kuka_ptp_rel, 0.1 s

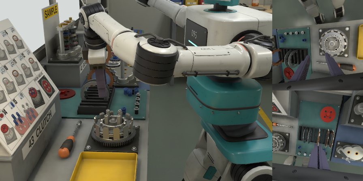R joints 119 56 -93 93 -71 108 -129, 445 -315 264, 1 4 -100, -20 -98 -4, 2. L joints 96 20 -81 90 -74 85 -115, 443 -19 168, -8 -31 -95, 8 94 -32, 54. Torso joints 356. Base. Camera 484 970 549, -14 -92 -37, -99 15 0

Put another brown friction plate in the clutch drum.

R: PTP_REL {A1 -1.25, A2 0.81, A3 1.25, A4 0.91, A5 1.90, A6 -2.81, A7 0.75}
R: GRIP(0.4)
L: PTP_REL {A1 -0.87, A2 -0.10, A3 1.40, A4 -1.54, A5 1.29, A6 -1.41, A7 -0.18}
